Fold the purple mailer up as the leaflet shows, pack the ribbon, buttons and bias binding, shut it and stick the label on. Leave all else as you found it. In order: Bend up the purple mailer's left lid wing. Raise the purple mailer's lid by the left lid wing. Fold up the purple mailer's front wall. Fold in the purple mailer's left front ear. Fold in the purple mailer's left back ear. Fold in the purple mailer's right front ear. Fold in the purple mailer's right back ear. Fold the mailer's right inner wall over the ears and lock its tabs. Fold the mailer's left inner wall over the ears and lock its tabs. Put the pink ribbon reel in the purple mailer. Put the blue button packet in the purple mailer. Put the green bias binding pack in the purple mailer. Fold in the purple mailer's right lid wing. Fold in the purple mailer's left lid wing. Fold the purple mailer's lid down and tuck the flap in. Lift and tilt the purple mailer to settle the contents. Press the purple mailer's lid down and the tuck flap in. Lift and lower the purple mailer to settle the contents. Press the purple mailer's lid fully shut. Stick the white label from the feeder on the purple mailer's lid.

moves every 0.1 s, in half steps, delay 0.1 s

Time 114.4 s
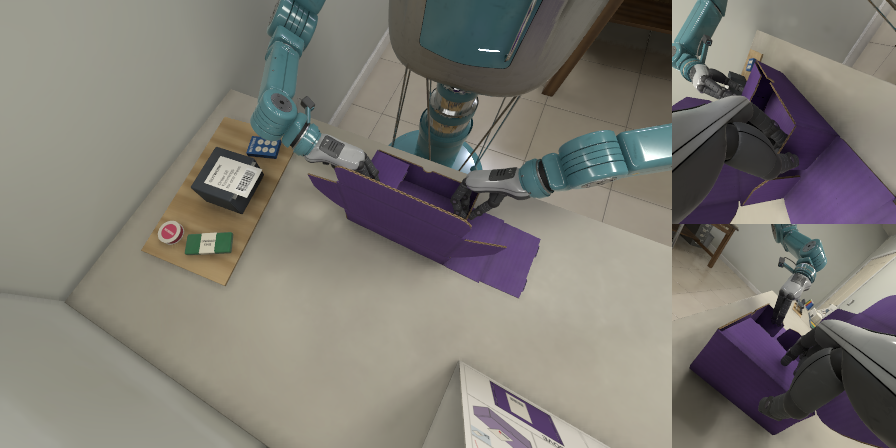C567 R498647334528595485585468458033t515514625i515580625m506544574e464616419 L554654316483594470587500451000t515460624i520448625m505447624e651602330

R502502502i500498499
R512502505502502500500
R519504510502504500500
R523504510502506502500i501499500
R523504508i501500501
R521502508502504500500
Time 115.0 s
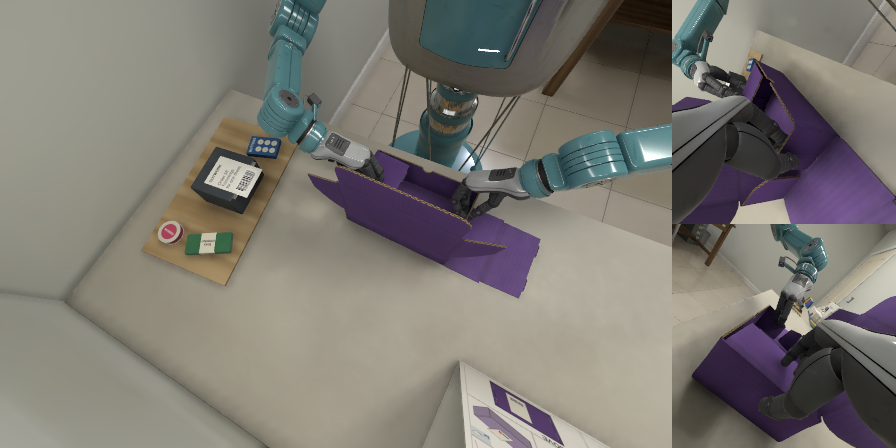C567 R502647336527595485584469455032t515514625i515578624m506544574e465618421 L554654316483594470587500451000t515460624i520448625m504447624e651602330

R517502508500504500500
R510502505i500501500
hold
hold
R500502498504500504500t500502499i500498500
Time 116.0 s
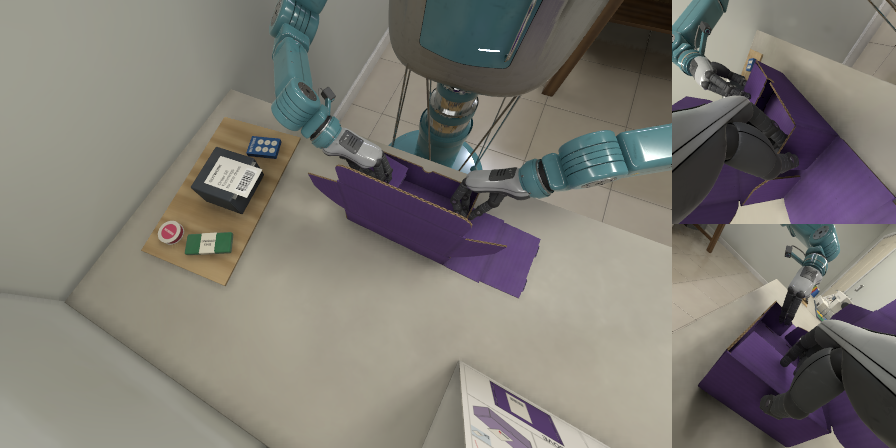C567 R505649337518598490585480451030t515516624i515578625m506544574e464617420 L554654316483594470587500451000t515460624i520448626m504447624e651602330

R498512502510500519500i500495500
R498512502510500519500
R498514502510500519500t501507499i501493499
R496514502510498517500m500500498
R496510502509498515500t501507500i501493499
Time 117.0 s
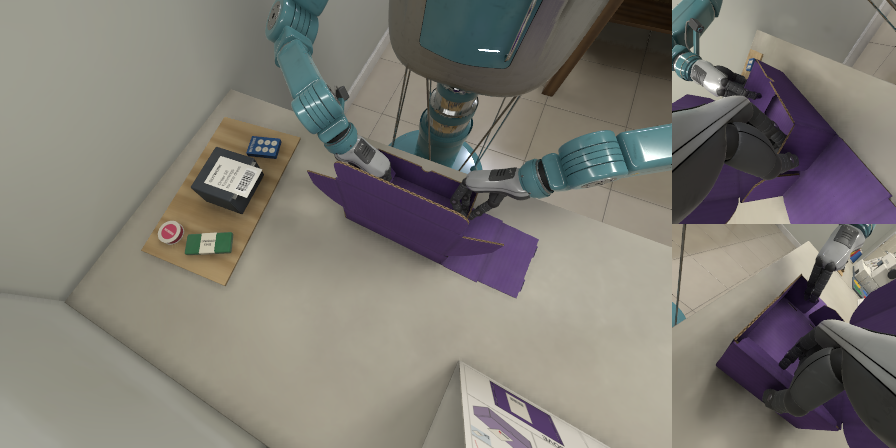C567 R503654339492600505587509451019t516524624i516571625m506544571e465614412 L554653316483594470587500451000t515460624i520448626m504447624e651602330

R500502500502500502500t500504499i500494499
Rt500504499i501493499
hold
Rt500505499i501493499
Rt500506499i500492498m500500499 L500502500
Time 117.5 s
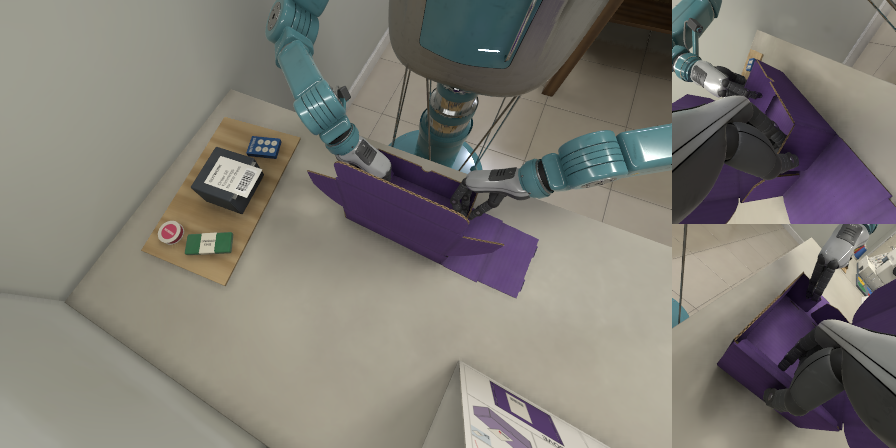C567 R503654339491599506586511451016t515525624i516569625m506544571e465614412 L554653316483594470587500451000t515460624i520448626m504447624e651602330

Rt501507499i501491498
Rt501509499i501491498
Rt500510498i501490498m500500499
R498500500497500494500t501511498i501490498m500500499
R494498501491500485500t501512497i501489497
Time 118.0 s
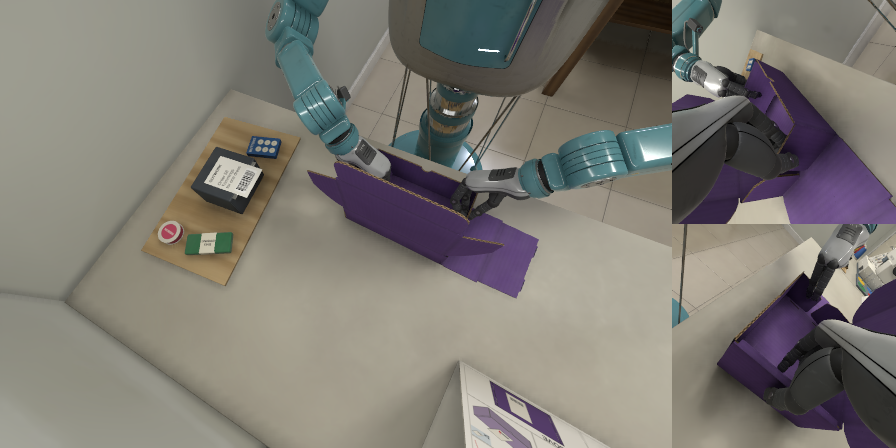C567 R503654339491599506586510451013t515526624i516566624m506543569e465614413 L554653316483594470587500451000t515460624i520448626m504447624e651602330

R491498505488502481500t501513497i502489497m500500499 Lt503483494m500506497
R493498505488502479500t501514497i502488497
R493500505488500479500t501513497i502488497m500501499
R493500505488500479500t501513496i501487496m500501499
R491498505488500481500t501514496i502486496
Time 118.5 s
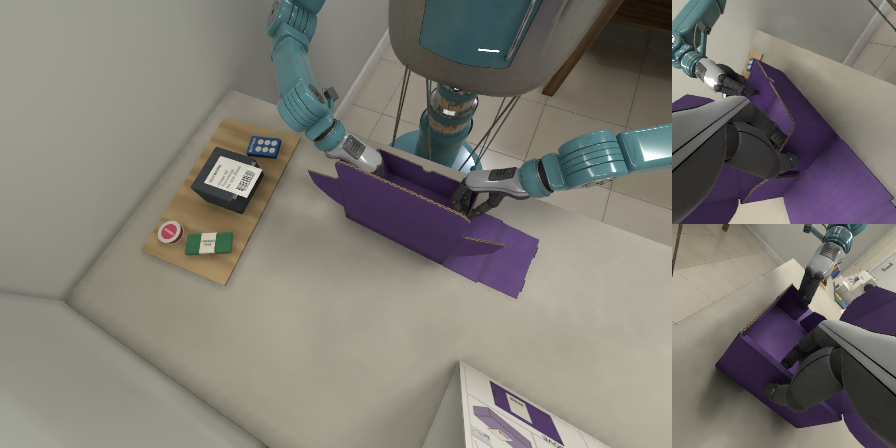C567 R502653340509599495586489450004t516533623i517561624m506544568e463617421 L554653316483594470587500451000t514461624i520448626m504448624e651602330

R492498503488502481500t501514496i502485495m500500499
R496504502495502491500t501514496i502483494m500500499
R498510502503500506500t501515495i502480493
R500512500509500515500t501516495i503479492m500500499
R500516500510500519500t502517494i504478491m500500499
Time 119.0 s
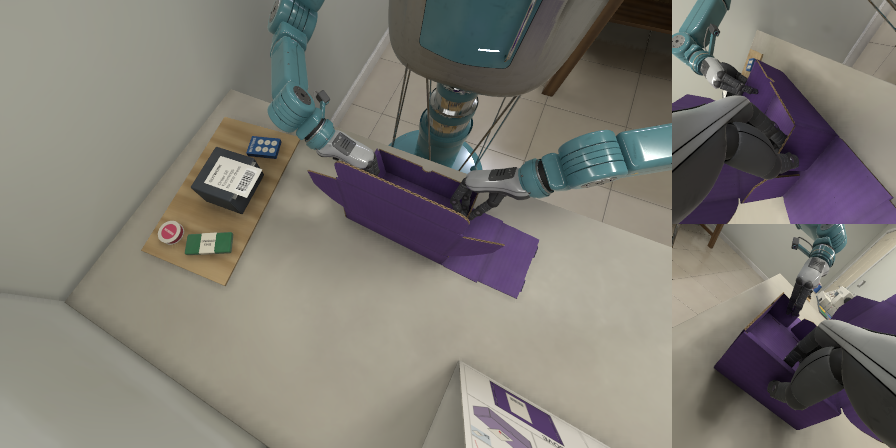C567 R501654340516598490585481450002t515535623i515561625m507544567e463618423 L554653316483594470587500451000t514461624i520448626m504448624e651602330

R500520500512500519500
R500526500512500519500t502519493i504476490m500500499
R500532500514500519500t502521492m500500499
R500540502514500519500t502522491i503476490
R501540508513498515500t500524490i497476489m500501499
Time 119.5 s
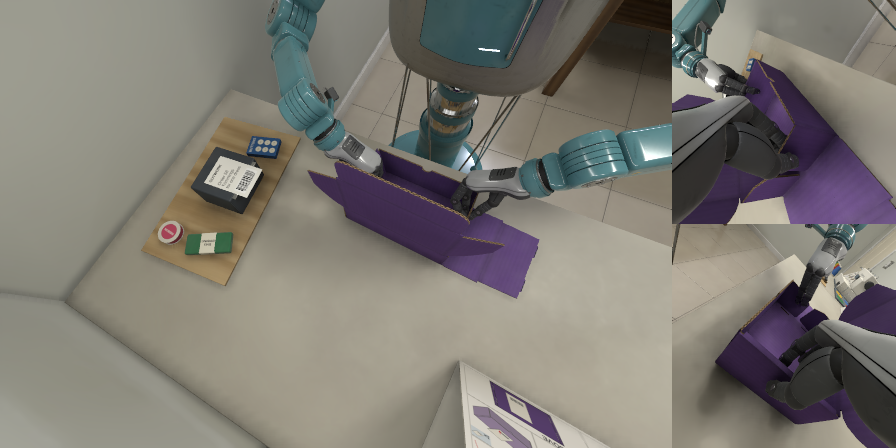C567 R501654339500600498586499449003t520533623i524559624m507544565e464615417 L554653316483594470587500451000t514461624i520448626m504448624e651602330

hold
R493538505t502527489i503475489m500500499
Rt503528488i504475488m500500499
hold
hold
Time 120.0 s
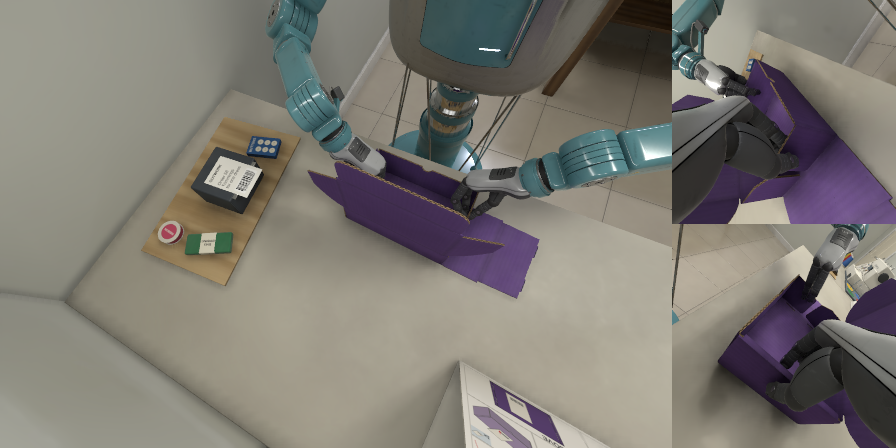C567 R502654339497600501586503450004t516532623i517558623m507545564e464615416 L554653317483594470587500451000t514461624i520448626m504448624e651602330

R494526503506500505500
R494516503507500509500t502522492i503481493m500500499
R496506502507500509500t502516495i502487496
R496496502505502509500t501512497i501491498
R496496502t501509498i501493498
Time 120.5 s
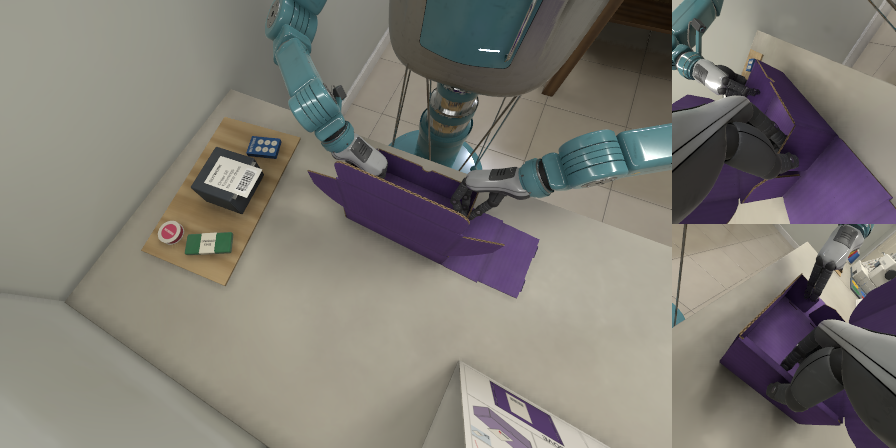C567 R502654340493600504586508450005t515532623i516559624m507545563e464614414 L554653317483594470587500451000t514461624i520448626m504448624e651602330

Rt501507499i501494499
Rt501506499i501496499
Rt501505498
Rt501504498i500497499m500500501
Rt501504499i500498500m500500502
R500500500t501503499
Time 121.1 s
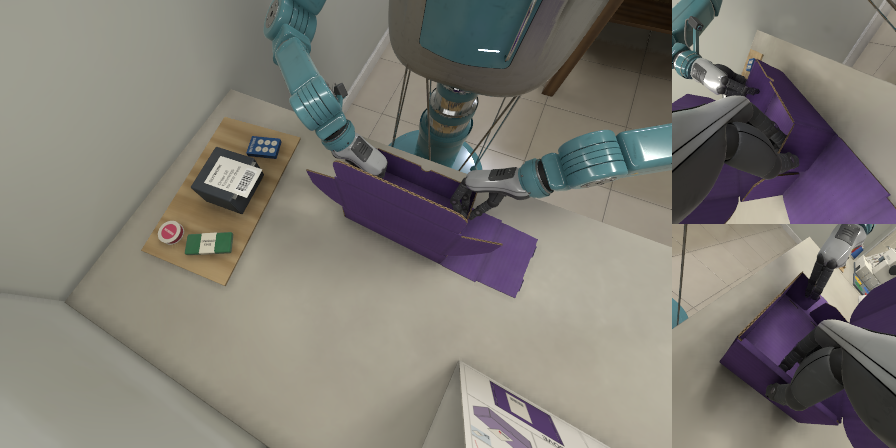C567 R501653340491599505586510449007t515531624i516560625m507545564e464614414 L554653316483594470587500451000t515461624i520448626m504448624e651602330

Rm500499502
Rm500499502
R500500500m500500502
Rt500502500i500498499m500500502
Lm500504498
Rt501510498i501491497m500500502
Rt502520493i503481492m500500501
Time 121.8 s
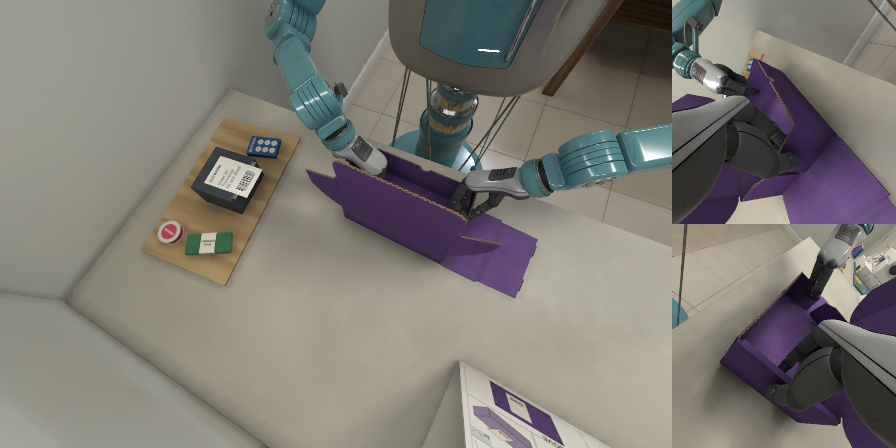C567 R501653340491599505586510449006t515531624i516561625m507544567e464614414 L554653316483594470587500451000t515461624i520448626m504448624e651602330

Rt504530487i506472486m500500499
Rm500500497
R500500500498500496500t503529488i505473487
R498500502493498487500m500500497
R498500502490498481500m500501498
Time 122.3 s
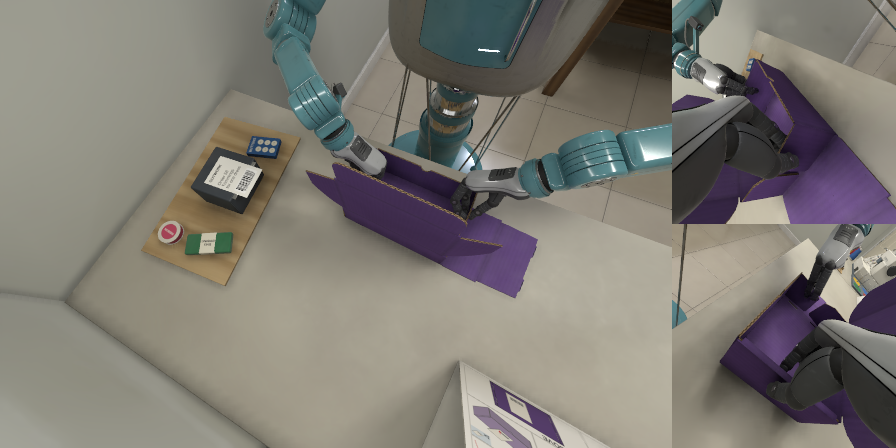C567 R501653340495600503586505450002t516534624i517557624m507544565e463614416 L554653316483594470587500451000t515461624i520448626m504448624e651602330

R496500502490500481500
R498500502490500481500
R498500502488500479500t502525489i504475487
R498500502488500479500
R498502502488500479500
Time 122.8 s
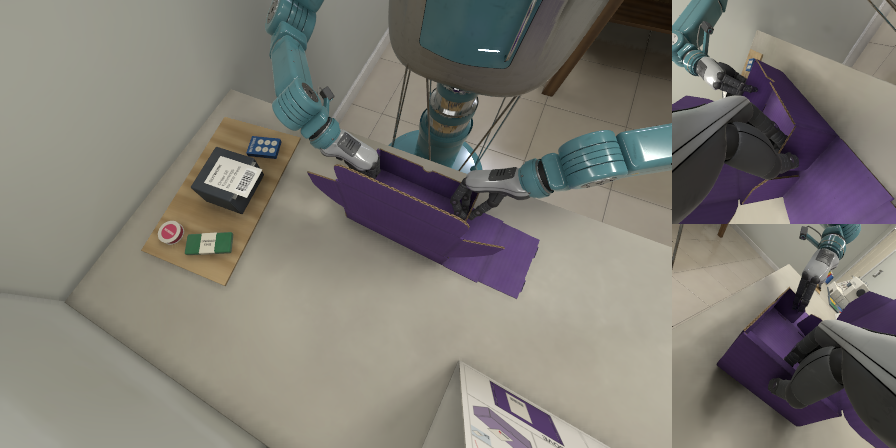C567 R501653340514599492585484450000t516538622i517556624m507545563e463617423 L554653316483594470587500451000t514461624i520449626m504448624e651602330

R498504500i505473486
R498508500502500502500
R500512500509498513500t503522490i505472485
R502516500510498517500
R502520500512500519500
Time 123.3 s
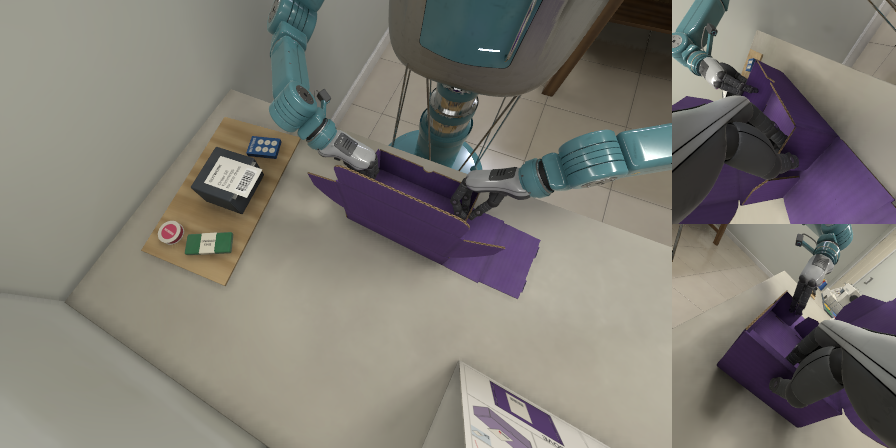C567 R501654340512599493586486451000t516539622i516557624m507545563e463617422 L554653316483594470587500451000t514461624i520449626m504448624e651602330

R502526500512500519500
R502532500512500519500
R500538500512500519500t503524489i505474487
R500540502511500515500
R498538504509500509500
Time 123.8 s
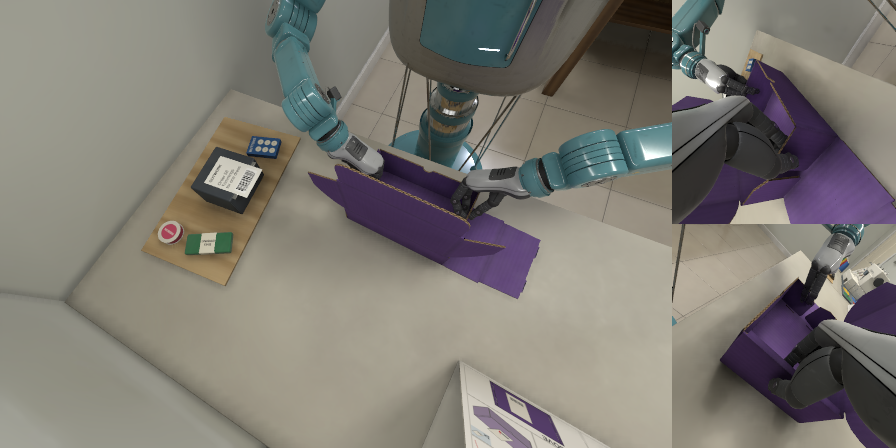C567 R501654340498600500587502450000t516537622i516555623m507545563e464615417 L554653317483594470587500451000t514461624i520449626m504448624e651602330

hold
hold
R495528506502500500500t502520492i504481492 Lt503486495i500509496m501503498
R493520505500500498500t500507498i501493498 Lt501495499i500503499m500501500
R493512505500500496500t500499500i500501500 Lt500501500i500499500m500499500
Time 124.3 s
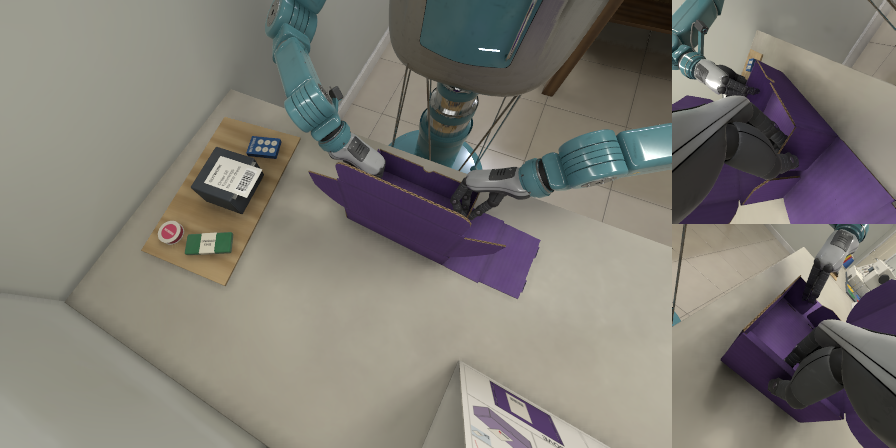C567 R501654340498600501587502450000t516537622i516555624m507545563e463615417 L554654316483594470587500451000t514461624i520448626m504447624e651602330

R496504504500500496500 Lt500501500i500499500
Rt500498500i500501500 Lt500502500i500498500m500498500
Rt500497500i500501500 L500494500t500502500i500498500m500497500
R498502502t500493500i500505500m500500502 L504460502500498500500t501506500i499492500m500494500
R498494500t500485501i499515501m500501504 L510426503502496500500t501511500i500486500m500489501
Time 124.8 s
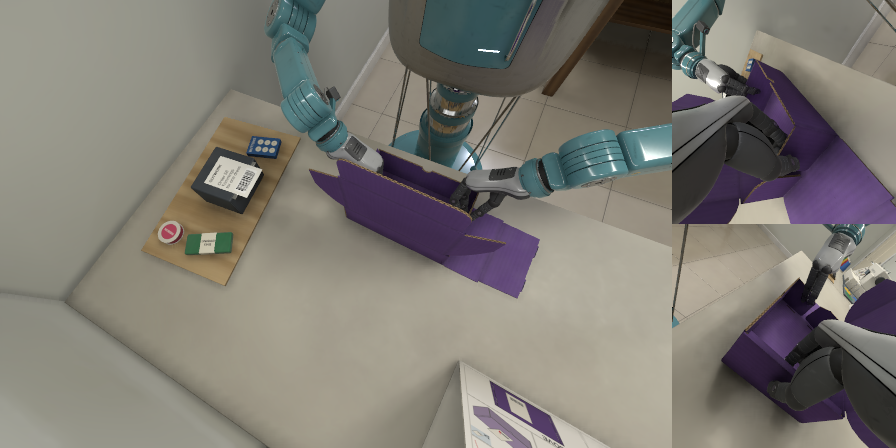C567 R501655340500600501587500450004t516533623i516559624m507545563e463615418 L554650317484594470587500451006t514465624i520445626m504444624e652601329

R500464500t500482502i499522501m499498508 L523428490508488499500t501515500i501484500m500486501
R504434496t499484501i499517501m499499505 L534450475516478498500t501514500i501485500m500485501
R523432486m499499505 L540468464518472498500i501490500
R545450474m500500504 L542480460520470498500
R562474464t500498500 L542486458520470498500i501498500m501497500
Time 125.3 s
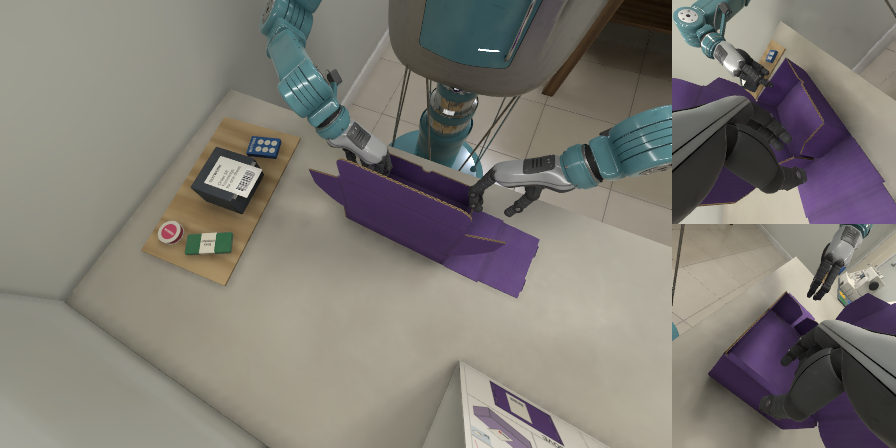C567 R506642337500600501587500450033t515514624i515580625m506544572e463612412 L563637311490598480595503469041t515481625i520425626m504426625e659592329

R568498458 L540488462518474498500
R558530459m500500501 L524492476510484499500
R539552466
R518540480
R505516492 L500500500500500500500
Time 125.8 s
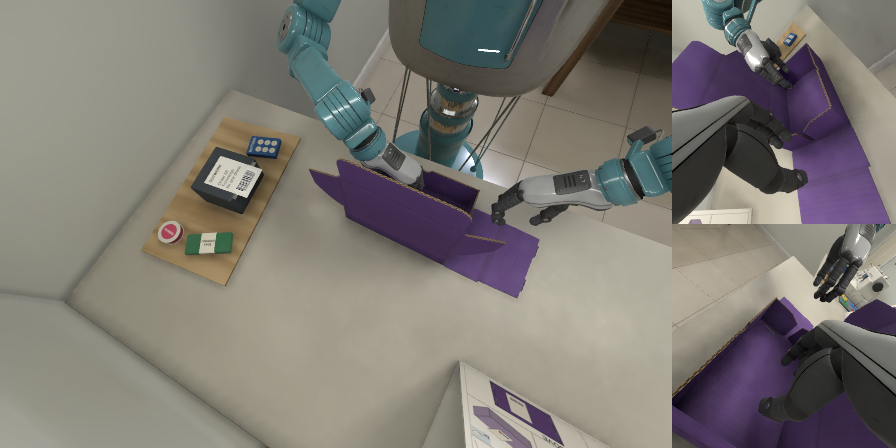C567 R518648328500600501587501450034t515513624i515580625m506544574e472613402 L569636305493599488598505482042t515482624i521425626m504424625e662589330

hold
hold
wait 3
L500502502
hold
hold
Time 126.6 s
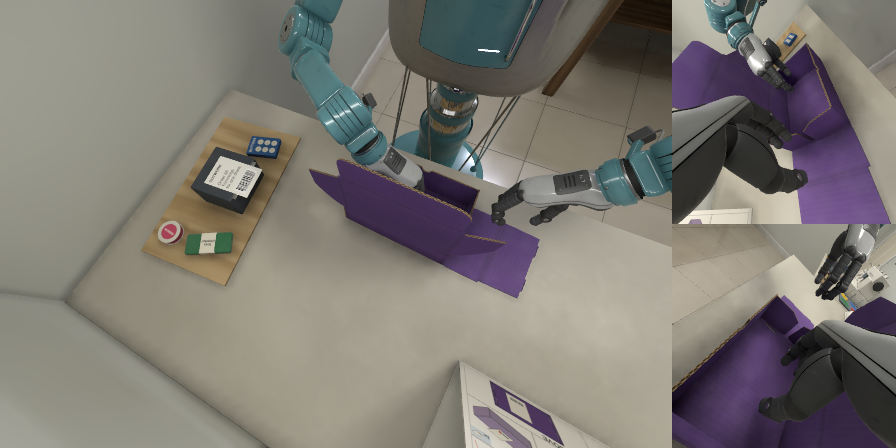C567 R518648328500600501587500450034t515513624i515580625m506544574e473614403 L569636306493599488598505482043t515482624i521425626m504424625e662589330

hold
Lt504498500i500496500
Lt529483498i501478498m499488502
Lt549462485i503458491m499466502
Lt549442468i505443478m500442491
Lt522434456i504456477m500440479
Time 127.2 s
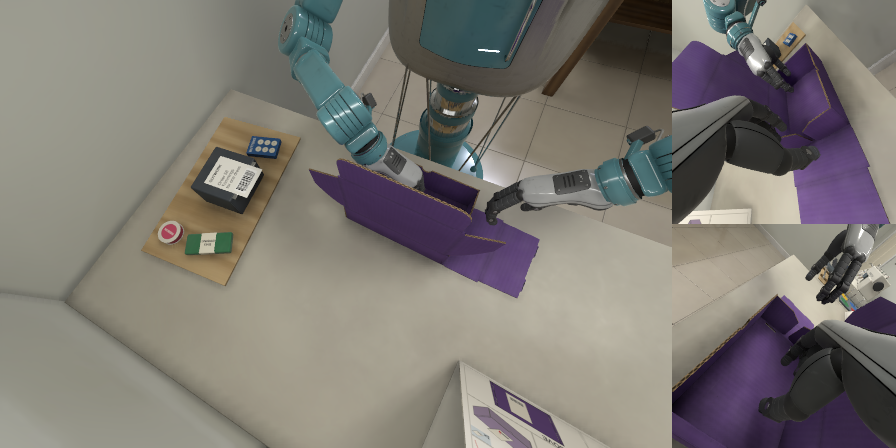C567 R518648328500600501587501450034t515513624i515580625m506544574e472614403 L569636306493599488598505482047t562451614i524385619m504392628e662589330

Lt494444459i502477483m501461481
Lt484467476i501492492
Lt488488493i501500500m500497498
Lt495503506i502501501m500520511
Lt493512514i502514510m500576512
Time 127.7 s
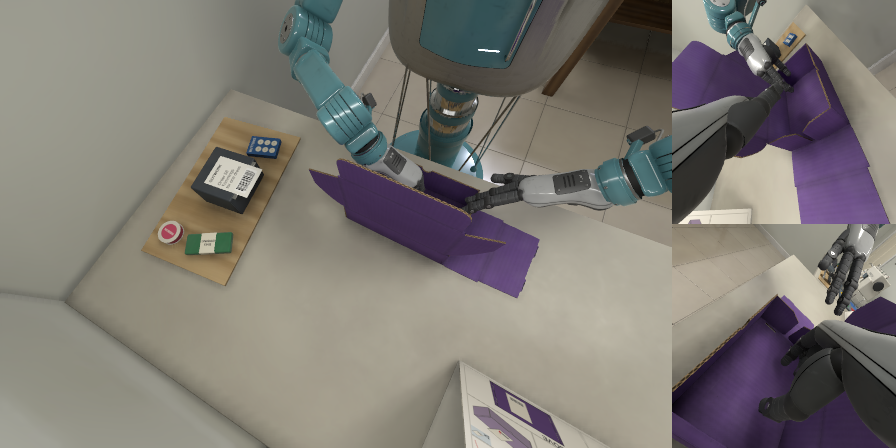C567 R518648328500600501587501450034t515513624i515580625m506544574e472614403 L569636306493599488598505482022t558398576i527364606m504357612e662589330

Lt486518517i503518512m501603475
Lt478519513i502522513m501581443
Lt482512506i501513506
Lt488508504i500506502
Lt496503501i499504501m500500491
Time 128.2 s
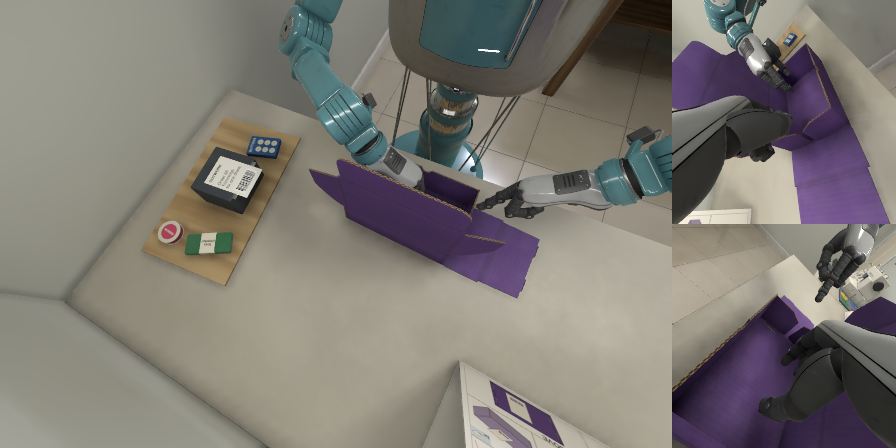C567 R518648328500600501587501450034t515513624i515580625m506544574e472614403 L569636306493599488598505482000t534419594i528392623m505460567e662589330

Lt498500499i500498498
R500512500 L519508492500494498500t500500499i501496497
R500536498500502502500 L548524476501484494500t500501500i501495497
R502552496 L571536467501478494500t500502500i501496497
R501556494500500502500 L578540463501476494500i501496497
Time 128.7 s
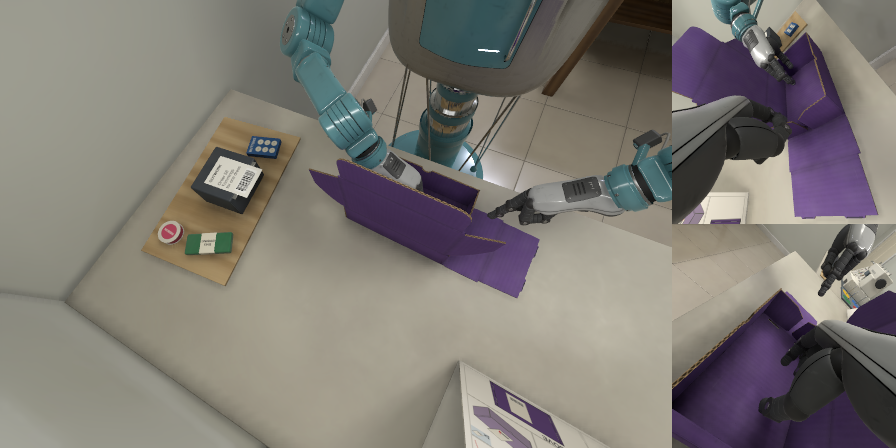C567 R518655328499600501586501450034t515513624i515580625m506544574e474615403 L578640302497599488600502492000t533421595i528394624m505460564e667586333

R500550496500500502500 L578540463501474494500i501496497
R500538498 L578540463501474492500i501496497
R500528498 L578542465501476490500i500496497
R500526500 L576544465499476490500i500496497
R498524500504500500500 L559548473495480485500i500496497
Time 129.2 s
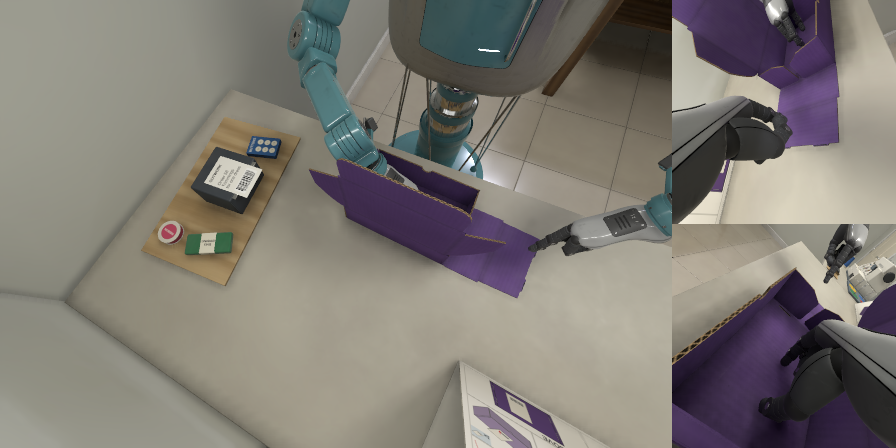C567 R518663326499600500586501450033t515513624i515578625m506544574e477617404 L599651292507599489599495515000t533422594i528394624m505460564e674580338

R494524499512500497500i500503501 L532552485490488477500i501496497
R492522497518500496500i500504501 L509542493488496479500i501496497
R492522497518500496500i500505501 L500520496493498489500i501496497
R492522499518500496500 Li500496497
R492522497518502496500t499501501i499506501 Li500496497
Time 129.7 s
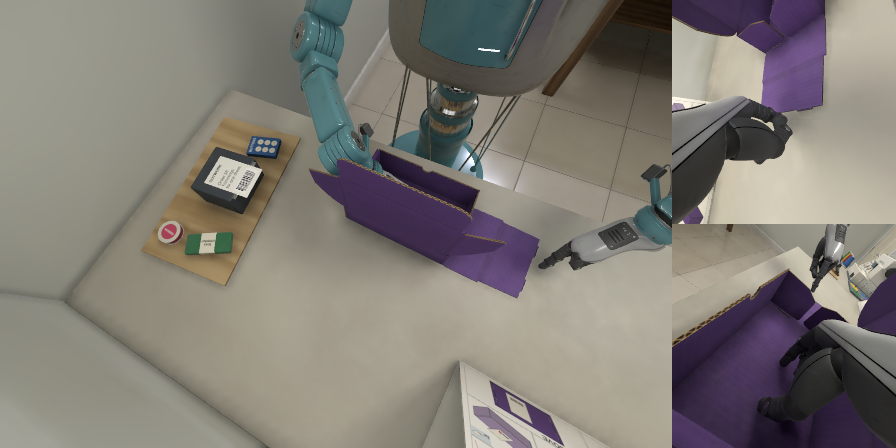C567 R518663326506599511587500450032t516513624i516578625m506544574e479615399 L604659290520596483596484522000t533422594i528394624m505460564e673583338

R492524497519500494500i498506501 Li500496497
R492524497519500494500i498507501 Li501496497
R492524497519502494500t498501500 Li501496497
R492524497519502494500t497500500i497508500 Li501496497
R494524497514500497500 Li500496497
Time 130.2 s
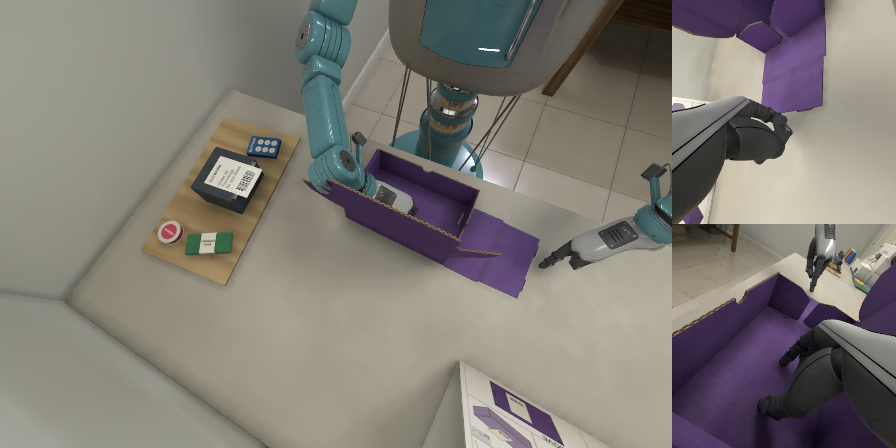C567 R518663325514596526587501450032t517514625i517578626m506544574e483610391 L604659290520596483596484521000t533422594i528394624m505460564e673583338

Ri496509500 Li500496497
Rt496500500 Li500496497
R496524502502502502500i496510500 Li501496497
Ri496511500 Li501496497
Ri496511500 Li501496497
Rt495500500
Ri496511499 L498502496i500496497
L499502494i500496497
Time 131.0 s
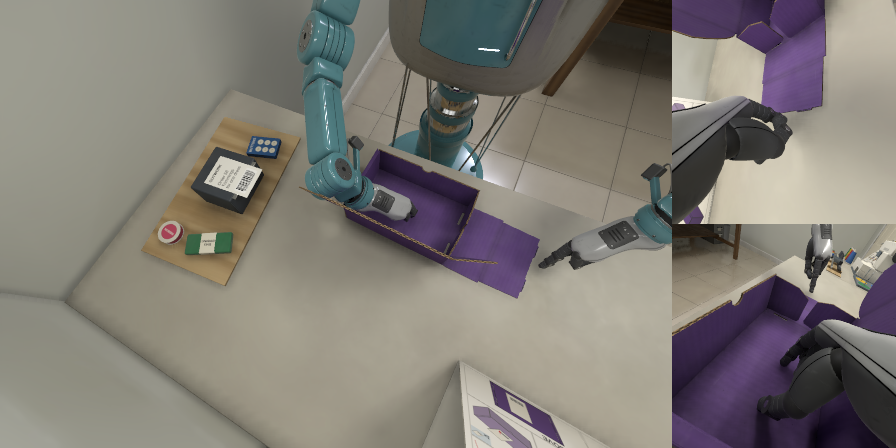C567 R518663325516595528587500451033t517514625i515579626m506544574e484609390 L604659290520596483596484521000t533422594i528394624m505460564e673583338

Rt495500499i496511499
R496524502t494500499 Li501496497
L498502496i501496497
Rt494500500 Li501496497
Rt494500500i497509500 L498504498
L494514499
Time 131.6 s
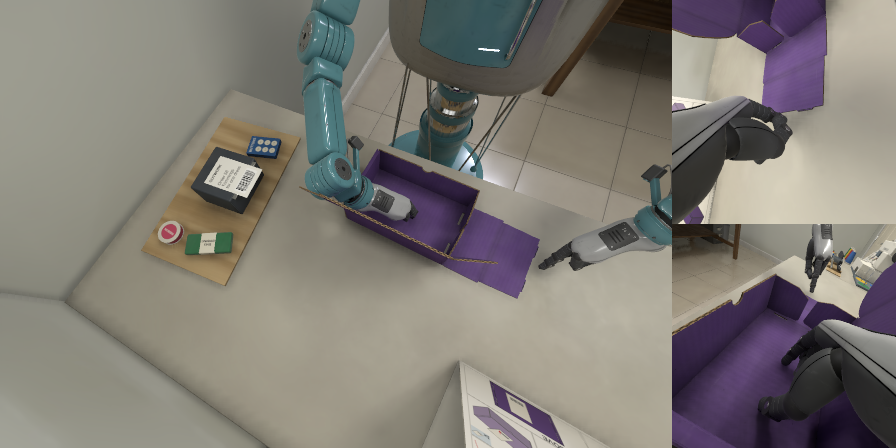C567 R518663325516595528587500451034t516514624i514581625m506544574e484609390 L604659290520596483596484521000t533422594i528394624m505460564e673583338

R496524502502502502500i497508500 L488524501
Rt494499500 L482520504
Ri498508500 L477510508502500502500
L487510507509500513500i501496497
Rt493499500 L498516502518502526500i502494496
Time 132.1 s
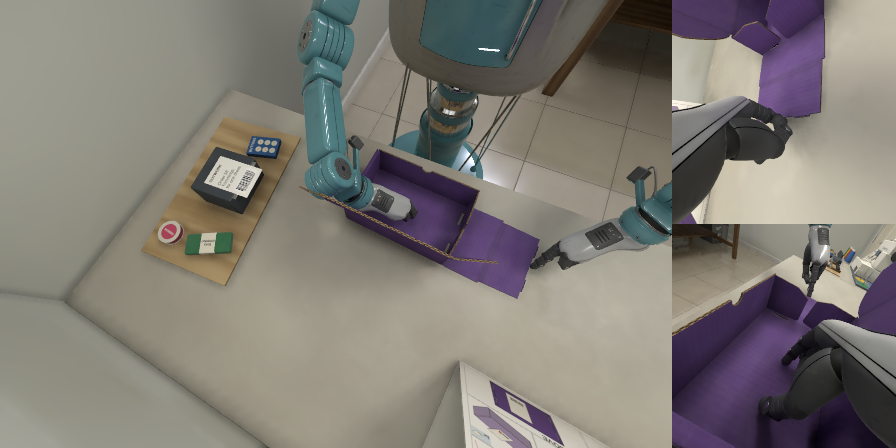C567 R517663325516595528587500450034t516514624i514582625m506544574e484609390 L600663291516598485597487522000t533422595i526398625m505460564e671586338

Ri498507501 L502520498521502532500i504491494
L502520498521502534500
Ri498507500 L500518498519500534500i505491494
R496526504502500502500 L498512498519500534500i505492496
Ri498507499 L494508499521502534500i506492496
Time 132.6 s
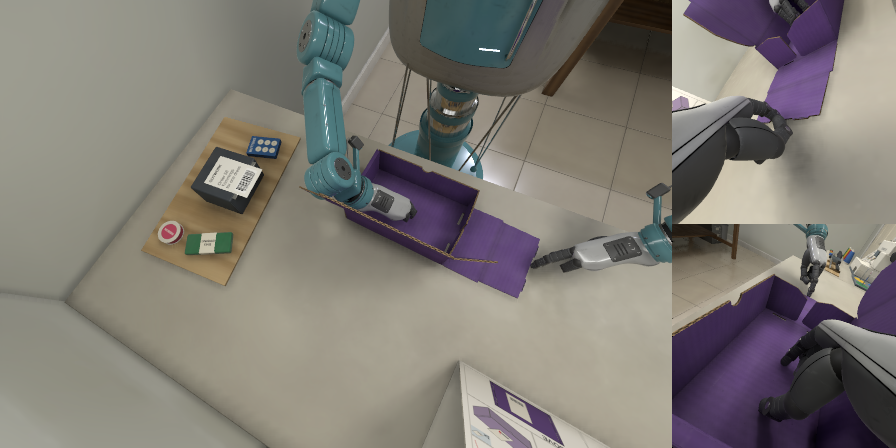C567 R517663325516595528587500450034t515513625i515581626m506544574e483609390 L601666291486599502597513522000t533422595i526396621m505460564e672590340

L492502501519502532500i506491497
Ri499506500 L490492503512502521500i507490497e494514501
Rt495499499 L489482505i507488497
L485476507i507488497
Ri499506500 L483474508
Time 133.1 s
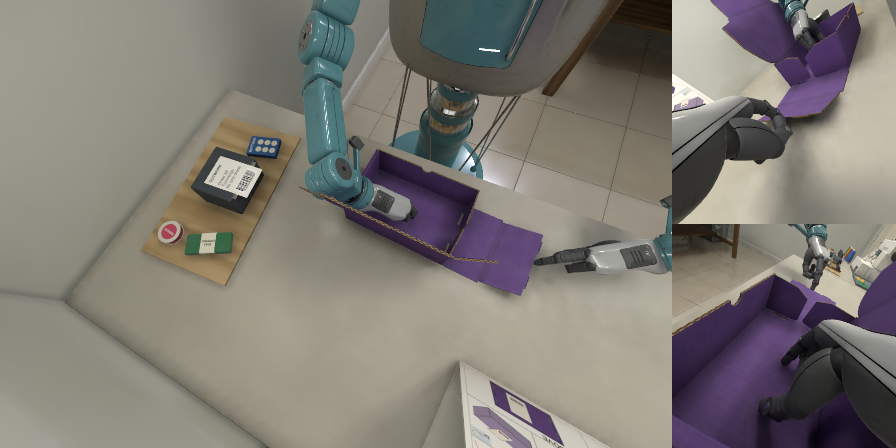C567 R518663325516595528587500450035t515513624i515581625m506544574e484609390 L600663291471595511594526524000t533422595i528395621m505460564e672592341

R496524504t495500500 L479474510i506490497
Ri499506500 L477478512
L473494513494502495500
R498524504t495500500 L468510517489502491500i503493497
Ri499505500 L458506522488508483500i502493497
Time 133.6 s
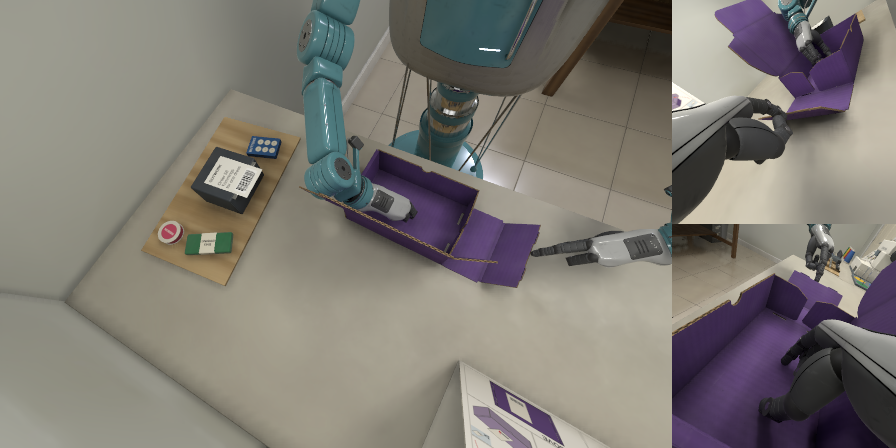C567 R517663325515595527586501450035t514512624i514581625m506544574e483609390 L595656293471595506594527523000t533422595i533388619m505460564e674588341

L449496525486514475500i501496499
Rt497502500 L448484517487518473500i499503503
Rt497503500i500506500 L455470512490520475500i494507506
L457460510494520483500i497506504
L457454510497518492500i497503502
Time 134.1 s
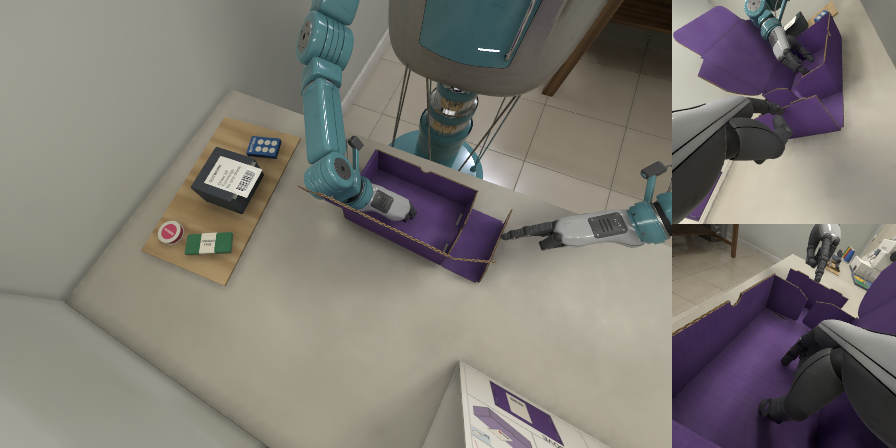C567 R517663324515595528586501450035t514512624i515581625m506544574e483609390 L583649298486599500599514505000t533422595i532383619m505460564e670586336

Rt497503500 L455454510498520496500i497502501
Rt497503500i500505500 L455460508500524498500i497503501
L470478503i498504501
Rt497504500 L488494499500506500500i499504501
Li500503501
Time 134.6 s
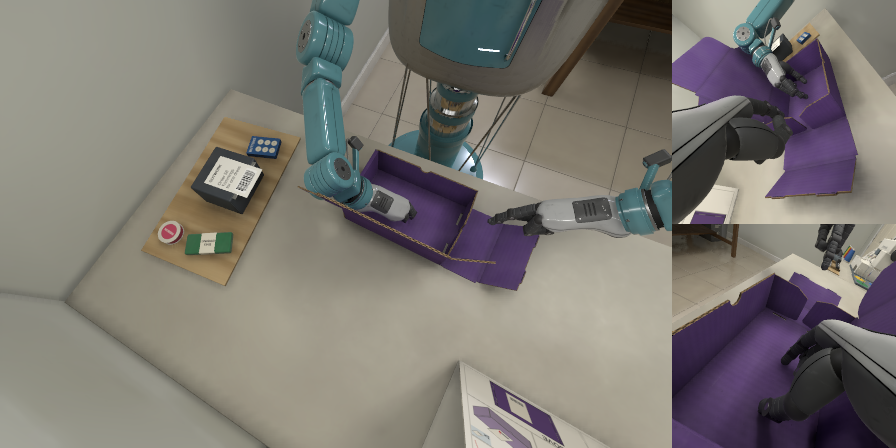C567 R517663324515595528586501450035t515512624i515581625m506544574e483609390 L575641301488599501599512491000t533422595i529388620m505460564e664588331

Rt500504500i500498500
Rt500508500i500493500m500500498 L504502496502498500500
Rt501511499i501490499m500500497 L527506491502486500500
Rm500500497 L552510483504472498500
Rt500511499m500500497 L566514478504466498500
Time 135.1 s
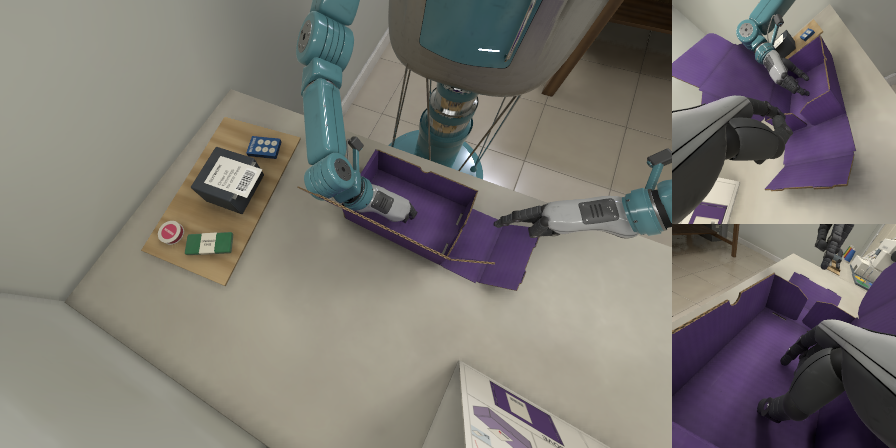C567 R517663324515595528587501450033t516512624i516577625m506544571e484609390 L581642299489599501599511501000t533422595i529390621m505460564e669585334

Rt500509499i500496500m500500497 L569518476504468498500
Rt500507500i499499501m500500497 L567532474506476503500
Rt499505500i499500501m500500497 L565546470509484509500
Rt499503500i499502501 L559560467511492513500
Rt499502500i499503500m501500500 L549568470510498517500e492534503
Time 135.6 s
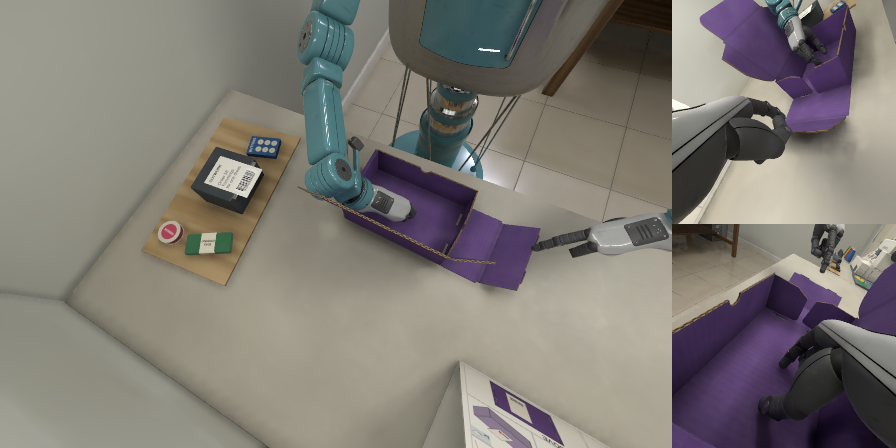C567 R517663324515595528587501450029t516515624i516574625m506544567e484609390 L598651292483598505596515522000t533422595i529390621m505460564e675581339

Rt499501500i499504500m500500502 L528580483510500519500
Rt499500500m500500503 L505582494510500519500
Ri499504501m500500503 L481564508510500517500
Rm500500503 L464540519509500515500
Ri499505501 L456528524509500515500
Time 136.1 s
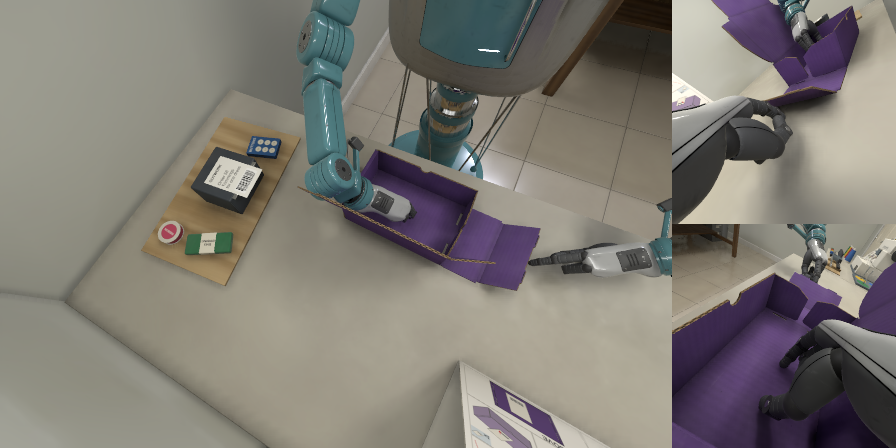C567 R517663324515595528587501450029t516515624i516574625m507544571e484609390 L597668293467593515593529524000t533422595i529390621m505460564e668596340

L454524524508500517500
Rm500500501 L454522524510500519500
L456518524512500519500
Rm500500501 L464512519509500513500
Rt499499501 L475508514503500506500
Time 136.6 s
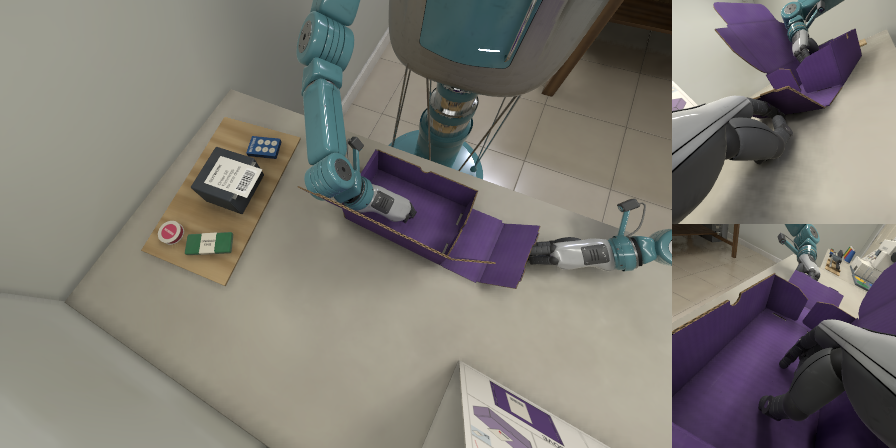C567 R517663324515595528587501450029t516515624i516574625m506544572e484609390 L585672299453585523587541527000t533422595i529390621m505460563e662606343

L479506510504500504500m500500501
L479506510504500504500
L479502512503500506500
L479496514503502506500m500500503
Rt499499500 L479482510500502498500
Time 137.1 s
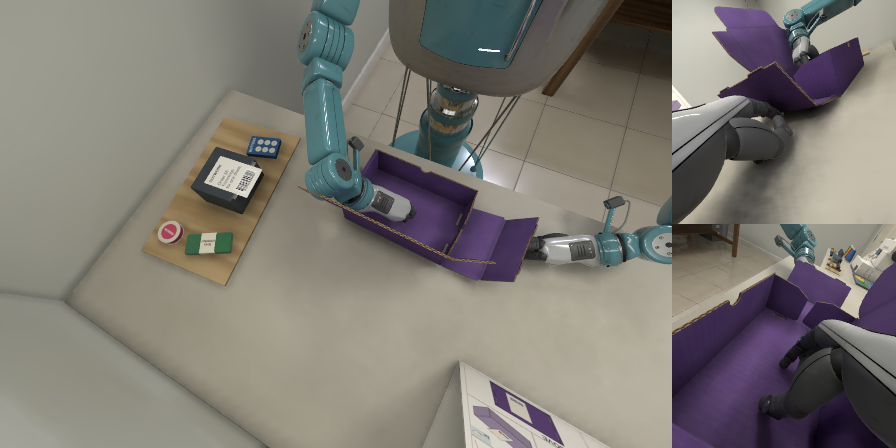C567 R517663324515595528587501450029t516515624i516574625m506544573e484609390 L581672302448582524585545529000t533422595i528392622m505460563e661609344

L479464508495502489500i502497499
L481454506492500483500m500500499
L481454508490500483500m500500499
L479456510490502483500i502497499
L475458512490502483500
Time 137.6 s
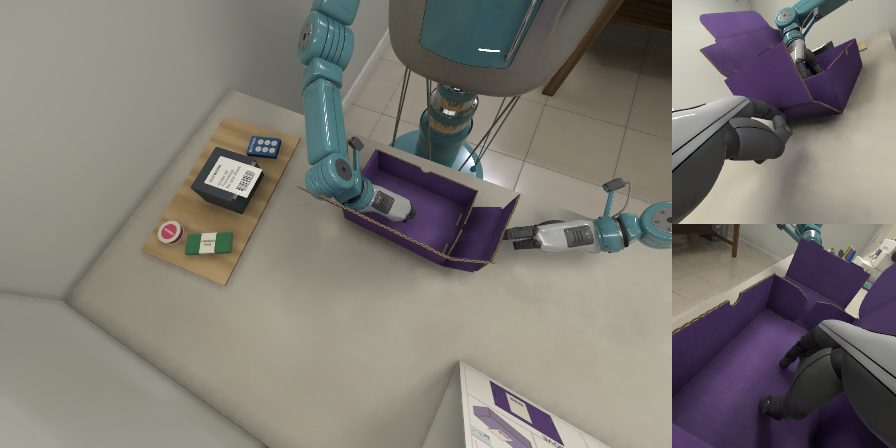C567 R517663324515595528587501450029t516515624i516574625m506544573e484609390 L576662305460590518590535525000t533422595i529390622m505460564e667598340

L471464513492500483500i501498499
L466468517491500485500i501497498
L464472519491500485500
L464478519491500487500
L475488512495500491500
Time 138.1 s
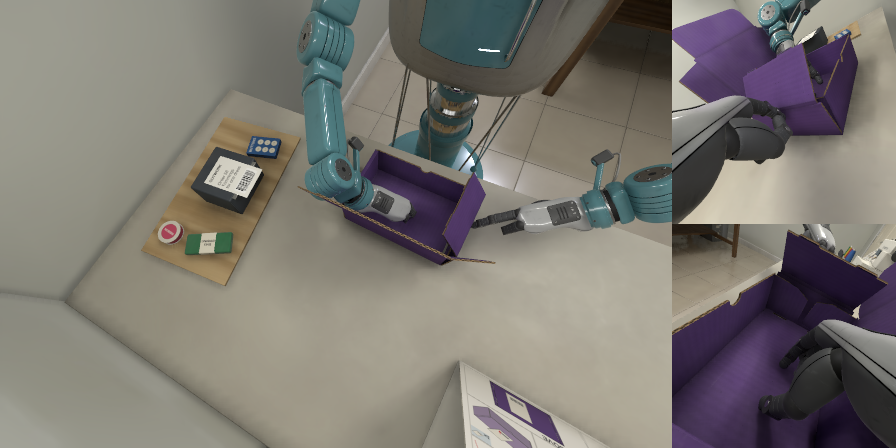C567 R517663324515595528587501450029t516515624i516574625m506544573e484609390 L568654309474596510595523523000t533422595i529390621m505460564e666589333

L494500501500500498500
L530520481504500502500i502496499
L564534462504500504500
L581516451498500498500i501498499
L577490453495500489500i501500500
